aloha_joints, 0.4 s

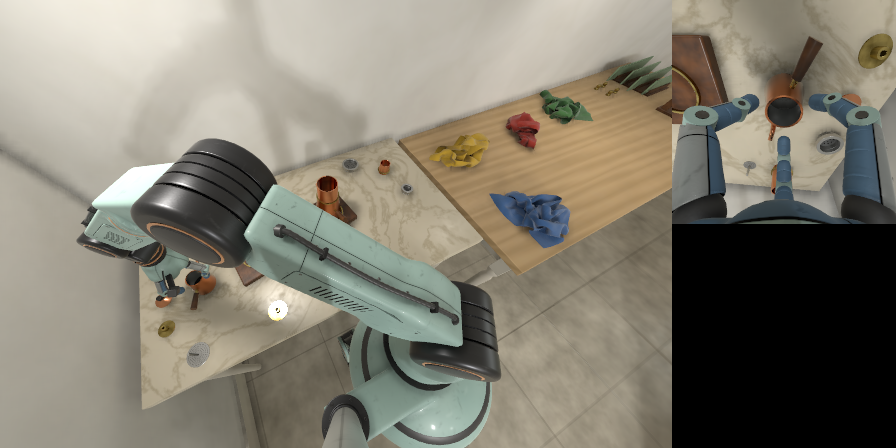R joints -50 49 76 -4 53 -17, 384 470 82, -1 -1 -100, 34 94 -1, 64, tips 0 -40 146, 35 20 146, -35 20 146. Torso joints 315. Base. Camera 30 181 701, 47 -22 -86, -42 -91 0
[-0.876, 0.854, 1.320, -0.077, 0.925, -0.304, 0.45, 0.000, -0.040, 0.146, 0.035, 0.020, 0.146, -0.035, 0.020, 0.146, 0.315, 0.000, 0.000, 0.000]

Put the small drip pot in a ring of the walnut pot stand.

[-0.875, 0.880, 1.323, -0.079, 0.894, -0.302, 0.32, 0.000, -0.034, 0.146, 0.027, 0.016, 0.145, -0.028, 0.016, 0.145, 0.315, 0.000, 0.000, 0.000]
